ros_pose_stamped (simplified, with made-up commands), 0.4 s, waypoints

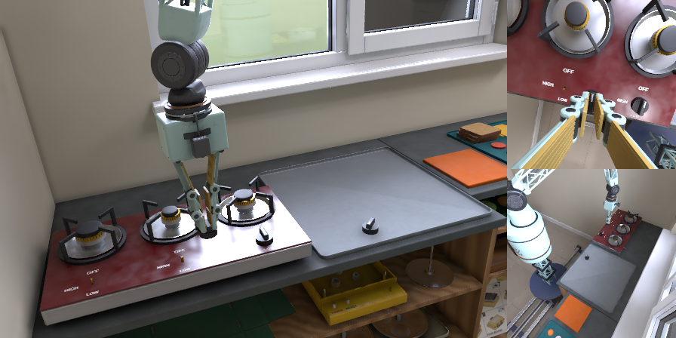R 629 -403 911, -2 0 -100, -100 -9 2, 10. Base. Camera 749 416 1409, -25 -87 -43, -95 31 -7
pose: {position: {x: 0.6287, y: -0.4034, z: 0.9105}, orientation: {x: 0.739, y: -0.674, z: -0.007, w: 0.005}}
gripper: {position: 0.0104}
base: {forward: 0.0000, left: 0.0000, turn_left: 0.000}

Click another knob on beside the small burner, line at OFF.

pose: {position: {x: 0.6924, y: -0.4005, z: 0.8796}, orientation: {x: 0.705, y: -0.710, z: 0.001, w: 0.000}}
gripper: {position: 0.0000}
base: {forward: 0.0001, left: 0.0000, turn_left: 0.000}
